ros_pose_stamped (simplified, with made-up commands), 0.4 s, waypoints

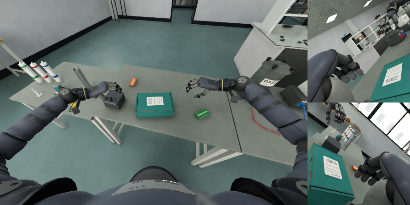R 539 -222 206, 17 47 -87, 29 81 50, 46, tips 15 16 124, 21 78 126, 4 78 125, -13 78 122, -28 80 110. L 522 210 206, 28 -61 -74, -30 68 -67, 47, tips 15 -16 124, 21 -78 126, 4 -78 125, -12 -78 121, -28 -80 110. Base. Head 0 52. Camera 126 0 641, 62 0 -78, 0 -100 0
right_pose: {position: {x: 0.5391, y: -0.2220, z: 0.2059}, orientation: {x: 0.167, y: 0.951, z: 0.255, w: 0.045}}
right_gripper: {position: 0.0464}
right_thumb: {thumb_x: 0.0147, thumb_y: 0.0162, thumb_z: 0.1242}
right_index: {index_x: 0.0214, index_y: 0.0776, index_z: 0.1255}
right_middle: {middle_x: 0.0039, middle_y: 0.0777, middle_z: 0.1254}
right_ring: {ring_x: -0.0128, ring_y: 0.0778, ring_z: 0.1216}
right_little: {little_x: -0.0277, little_y: 0.0800, little_z: 0.1095}
left_pose: {position: {x: 0.5224, y: 0.2102, z: 0.2056}, orientation: {x: -0.194, y: 0.913, z: -0.350, w: 0.078}}
left_gripper: {position: 0.0470}
left_thumb: {thumb_x: 0.0147, thumb_y: -0.0156, thumb_z: 0.1241}
left_index: {index_x: 0.0213, index_y: -0.0776, index_z: 0.1256}
left_middle: {middle_x: 0.0040, middle_y: -0.0776, middle_z: 0.1250}
left_ring: {ring_x: -0.0124, ring_y: -0.0779, ring_z: 0.1214}
left_little: {little_x: -0.0278, little_y: -0.0797, little_z: 0.1096}
base: {forward: 0.0000, left: 0.0000, turn_left: 0.000}
head: {pan: 0.000, tilt: 0.899}

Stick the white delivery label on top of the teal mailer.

finished: true
